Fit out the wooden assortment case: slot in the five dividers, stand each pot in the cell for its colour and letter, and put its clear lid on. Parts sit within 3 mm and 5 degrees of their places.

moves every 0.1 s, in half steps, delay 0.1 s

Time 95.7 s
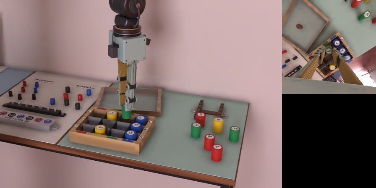C526 R491666563500600500546500411034e457473536

R500534500
R500522500
R500514500
R500506500
hold
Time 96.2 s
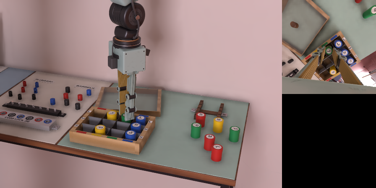C526 R491673563500600500546500411034e460477539

R500502500
hold
R500502500500500500516
hold
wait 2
R500498500
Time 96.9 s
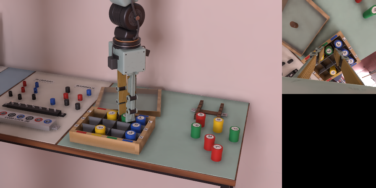C526 R491673564500600500546500411050e460477539

R500486500
R506474499
R528464494
R557464489
R583476482
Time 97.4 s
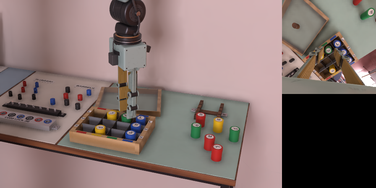C526 R494667563500600500546500411050e459473534

R598492480
R607502478
R608502477
R608500477
R607502478
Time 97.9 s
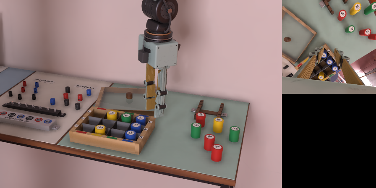C526 R520665557498600500546501411050e471480526

R605500477
R601500480
R590502482
R574506486
R547514490
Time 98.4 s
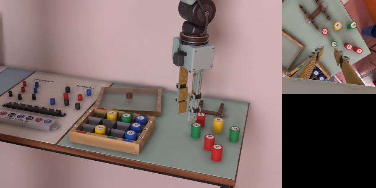C526 R545665552498600500546501411050e483488520

R525520495
R508518498
R503510499
hold
hold
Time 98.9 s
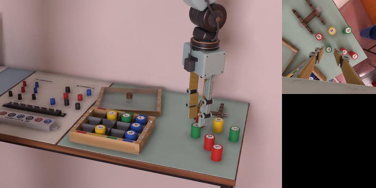C526 R550669551499600500546500411050e485491520

hold
R499512502
R498524503
R499528502
R498522499
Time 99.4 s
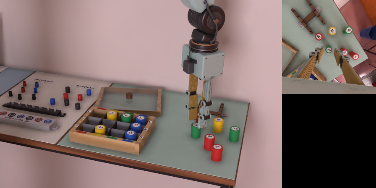C526 R550672552500600500546500411050e486494521

R500512500
hold
hold
R500500500500500500481
hold
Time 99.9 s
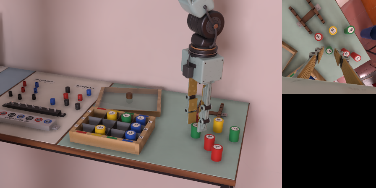C526 R550674552500600500546500411050e487495521

hold
hold
hold
hold
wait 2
R500486500
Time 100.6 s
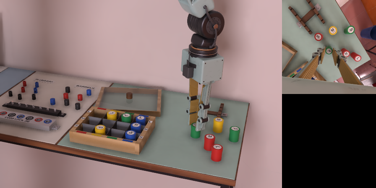C526 R550674552500600500546500411034e487495521

R500468500
R498438499
R491422499
R461426498
R429450499
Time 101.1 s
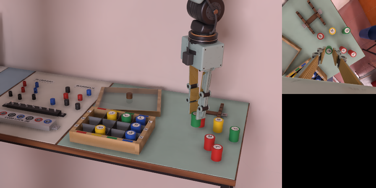C526 R547659551500600500546500411034e479484518

R405478500
R393492500
R390500501
R391500499
R391500499
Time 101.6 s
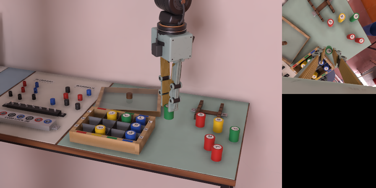C526 R520656551502600500546499411034e465471520

R391502499
R391502499
R396500499
R409500501
R425504502
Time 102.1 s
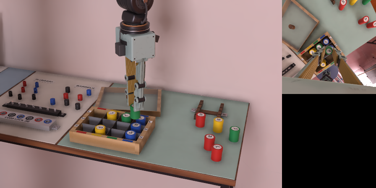C526 R494656551502600500546499411034e454464524

R451514499
R474522500
R491520499
R497510501
R502502501
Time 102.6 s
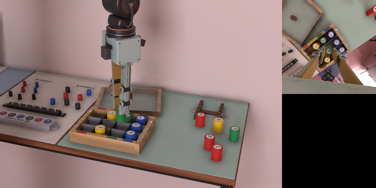C526 R486660551500600500546500411034e453465527

hold
hold
hold
R498510499
R498522499
R500538500501500498500
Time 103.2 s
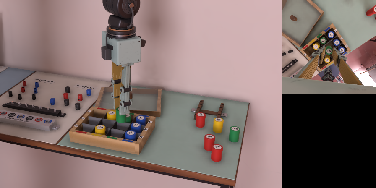C526 R486661551500600500546500411034e455466528

R501546498
R501544498
R500534500
R499522502
R500514500
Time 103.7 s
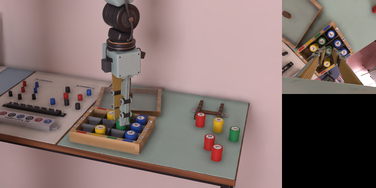C526 R487671551500600500546500411034e461474532

hold
R500502500
hold
hold
R500500500500498500516
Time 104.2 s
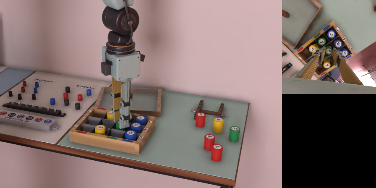C526 R487673551501600500546500411034e461474533

hold
hold
hold
R500498500
R500486500
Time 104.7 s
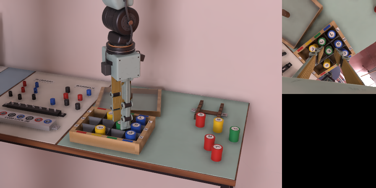C526 R487673551501600500547500411050e461474533

R504474500
R526464507
R555464514
R583476523
R597490527
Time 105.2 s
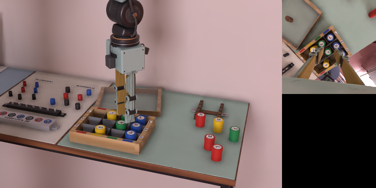C526 R494665553501600500547500411050e460471528

R605502529
R608500529
R608500529
R608500529
R603502528
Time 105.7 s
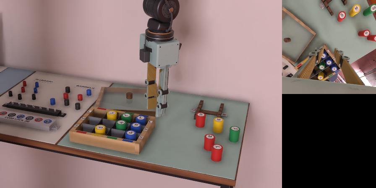C526 R521665560499600500547500411050e471481528

R605502529
R606502528
R601502527
R587502523
R571506519
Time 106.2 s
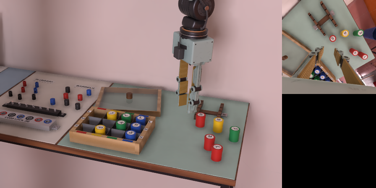C526 R547665567498600500547500412050e482493529

R548514514
R526522507
R508518503
R502510501
hold
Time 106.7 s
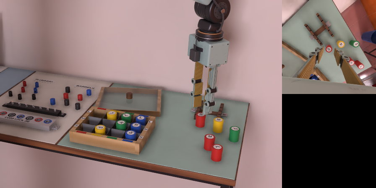C526 R556668570499600500547500412050e485499530

hold
hold
R498508499500502500500
R498516499
R498524499
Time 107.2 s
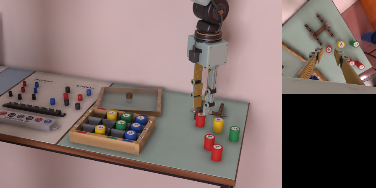C526 R556669570500600500546500411050e486499530

R500524500
R500520500
R500514500
hold
hold
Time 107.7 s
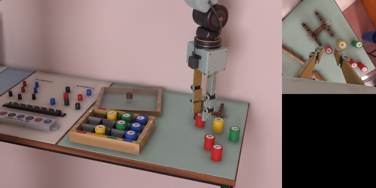C526 R556674570500600500546500411050e487502531

hold
R500500500500500500481
hold
hold
hold
hold
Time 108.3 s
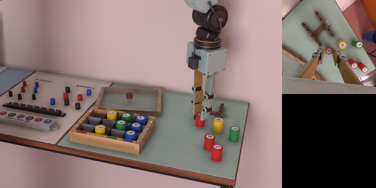C526 R556674570500600500546500411034e487502531

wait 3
R500486500
R500466500
R497434501
R491416499
R459426490
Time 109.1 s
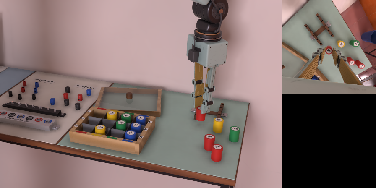C526 R555663570501600500546500411034e483494529

R424454482
R399482475
R390494474
R390500474
R388500475
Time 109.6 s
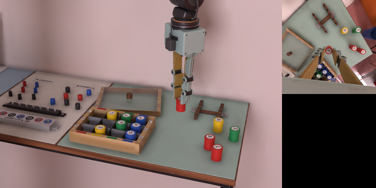C526 R531657564502600501546500411034e469478526

R389500473
R389502473
R389502473
R390500474
R389500473
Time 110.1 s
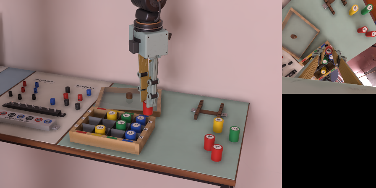C526 R503657557502600501546500411034e457467526

R390500474
R391500473
R390500474
R390502474
R395502475
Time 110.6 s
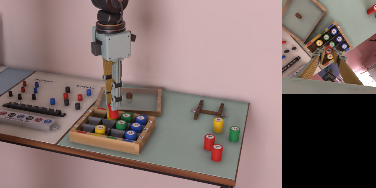C526 R475657551502600501546500411034e445460528

R407502478
R424504482
R448512488
R472520492
R492520497
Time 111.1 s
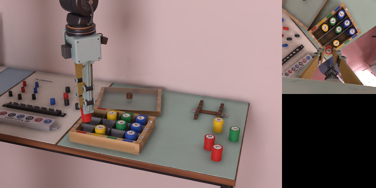C526 R457659547501600501546500411034e440458531

R498512499
hold
hold
hold
R500510500
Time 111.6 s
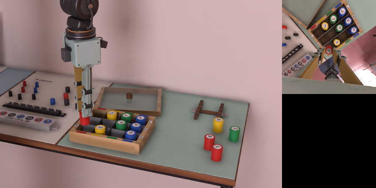C526 R457660546500600500546500411034e441460532

R500522500
R503538499
R503546499
R500542500
R500532500
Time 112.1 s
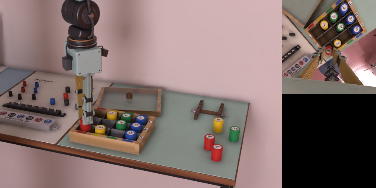C526 R457670546500600500546500411034e448468538

R498520499
R500514500
R500508500
hold
R500502500
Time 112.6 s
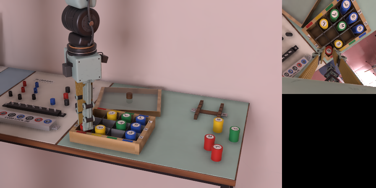C526 R457673546500600500546500411034e450470540

hold
hold
R500502500500500500516
hold
hold
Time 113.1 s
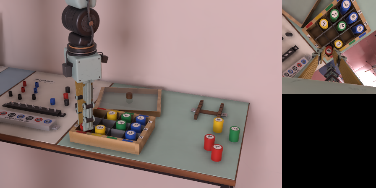C526 R457673546500600500546500411047e450471540

hold
R500496500
R500484500
R506470499500498500500
R534462496500494500500
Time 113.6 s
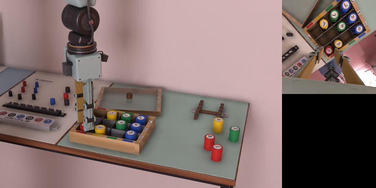C526 R458670546500600500546500411050e448468538

R568466491500492500500
R596480488499488502500
R607492486499486502500
R615500484500486500500
R618502483499486497500
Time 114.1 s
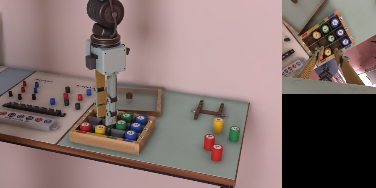C526 R481665543498600500555501417050e457467525

R615502484499484497500
R615502484498484496500
R615500484499486494500
R617502485499486494500
R615502484500486496500
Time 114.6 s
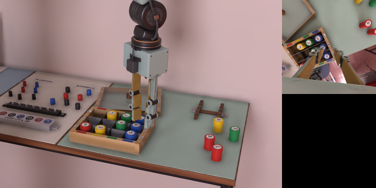C526 R510665539498600500566501425050e469473517

R615502484500484496500
R615500484499484494500
R617500485499486494500
R614502486499486494500
R611502486500486496500
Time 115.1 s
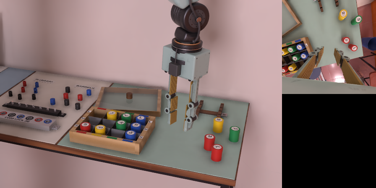C526 R540665535498600500576502435050e481482511

R599502487500490496500
R583504489499494494500
R555516493
R531522496
R510520499
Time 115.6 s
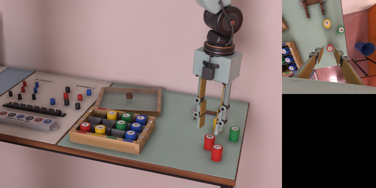C526 R558667533498600500579501439050e490491508

R502510501
hold
hold
hold
R500512500
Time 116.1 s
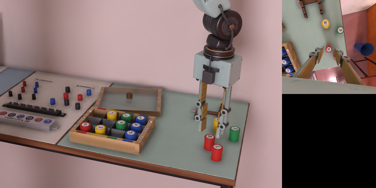C526 R559669533500600500579500439050e490491508

R500526500
R500530500
R500522500
R500512500
hold
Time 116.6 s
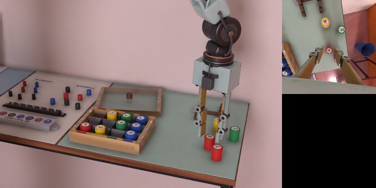C526 R559674533500600500579500439050e492495509

hold
R500498500502500501481
hold
R500500500
hold
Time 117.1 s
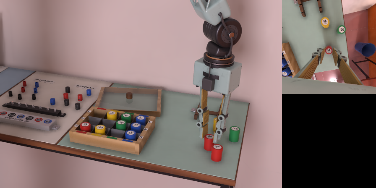C526 R559674533500600500579501439034e492495509

hold
hold
R500486500
R500466500
R499436502
R491418503500502500500
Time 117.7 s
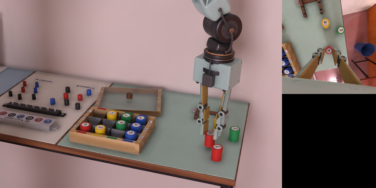C526 R559668533500600501579500439034e489491508

R460428510500506500500
R424452518499510502500
R402482527499514502500
R393494529499514502500
R391500529499514502500
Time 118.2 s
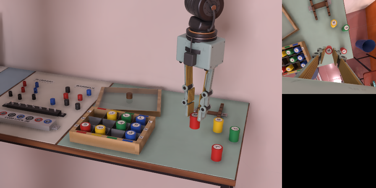C526 R540656538501600501573499432034e476476510

R391502529500514504500
R391500529500516504500
R391502529500516504500
R389500528500514504500
R391500529500514504500
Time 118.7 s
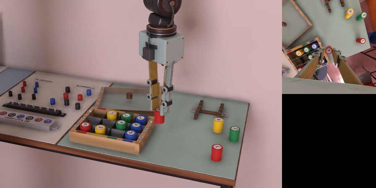C526 R512656546502600500563499423034e463468518

R392500528501514503500
R391500529502516504500
R392502528501516506500
R392500528501514506500
R392502530500514504500
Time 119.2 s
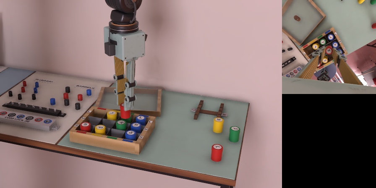C526 R484656553502600500552499415034e449462527

R396500528500514504500
R407502526500510504500
R423504519
R449514512
R474520507
